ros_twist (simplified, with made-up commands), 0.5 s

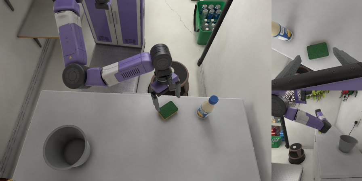R 633 495 877, 25 23 -94, 69 -73 0, 108. Camera 983 429 1666, -44 -10 -89, -16 99 -4

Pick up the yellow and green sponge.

twist: {linear: {x: 0.015, y: 0.011, z: -0.081}, angular: {x: 0.00, y: 0.00, z: 0.00}}
gripper: {position: 0.108}
